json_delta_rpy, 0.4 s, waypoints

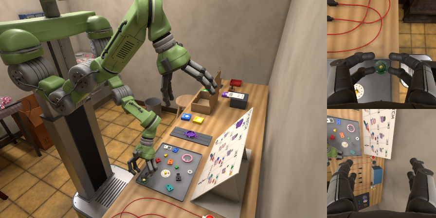R 695 -95 486, 41 11 -90, 90 8 42, 126, tips 18 -74 147, 18 74 147, -18 74 147, -18 -74 147. L 491 -148 59, -1 -50 -87, -100 1 1, 28, tips 18 22 130, 18 -22 131, -18 -22 131, -18 22 131. Base. Camera 866 -565 748, -41 74 -53, 89 46 -5

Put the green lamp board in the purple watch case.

{"right": {"position": {"x": -0.4, "y": 0.6, "z": 0.2}}, "left": {"position": {"x": 0.5, "y": 3.2, "z": -42.7}, "rotation": {"roll": 0.0, "pitch": 0.0, "yaw": -0.5}, "thumb": {"thumb_x": 0.0, "thumb_y": -0.1, "thumb_z": 0.0}, "index": {"index_x": 0.0, "index_y": 0.1, "index_z": 0.1}, "middle": {"middle_x": 0.0, "middle_y": 0.1, "middle_z": 0.1}, "ring": {"ring_x": 0.0, "ring_y": 0.1, "ring_z": -0.1}}, "base": {"forward": 0.0, "left": 0.1, "turn_left": 0.0}}
